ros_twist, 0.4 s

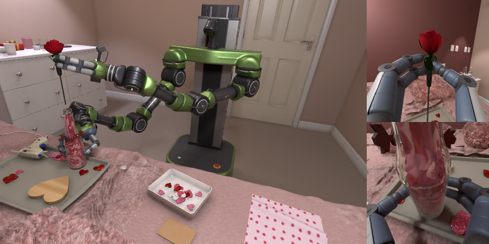R 816 -333 657, 89 32 -32, 34 -94 0, 57, tips 0 -37 136, 12 36 137, -12 36 137. L 804 -330 983, 86 -41 31, -43 -90 -2, 7, tips 0 13 143, 12 -16 146, -12 -6 145. Camera 1303 211 1099, -87 -25 -42, -30 95 5

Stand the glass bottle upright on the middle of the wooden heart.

right_twist: {linear: {x: 0.000, y: 0.000, z: 0.000}, angular: {x: 0.00, y: 0.00, z: 0.00}}
right_gripper: {position: 0.042}
right_thumb: {thumb_x: 0.000, thumb_y: 0.000, thumb_z: 0.000}
right_index: {index_x: 0.000, index_y: 0.000, index_z: 0.000}
right_middle: {middle_x: 0.000, middle_y: 0.000, middle_z: 0.000}
left_twist: {linear: {x: 0.004, y: 0.004, z: -0.048}, angular: {x: 0.04, y: 0.02, z: 0.00}}
left_gripper: {position: 0.000}
left_thumb: {thumb_x: 0.000, thumb_y: -0.003, thumb_z: 0.000}
left_index: {index_x: 0.000, index_y: 0.000, index_z: 0.000}
left_middle: {middle_x: 0.000, middle_y: 0.003, middle_z: -0.001}
